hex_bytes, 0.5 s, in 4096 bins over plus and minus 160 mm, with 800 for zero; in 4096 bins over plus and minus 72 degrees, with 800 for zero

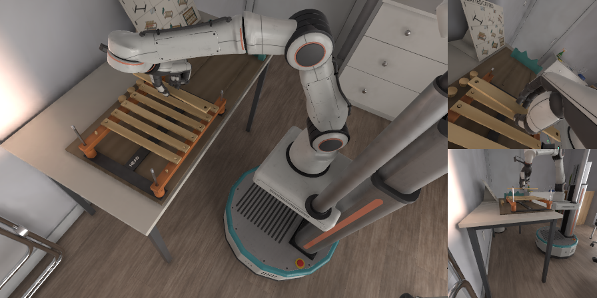R -135 660 661, 3 100 5, 52 -6 85, 22, tips 21 45 176, 34 88 178, 9 88 178, -14 60 79, -31 59 72. Base. Camera 1617, 7 84 54, 100 -8 0

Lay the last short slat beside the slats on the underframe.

7BE20B79180680A7D8F37800800800800800800800800800800800800800800800800800800
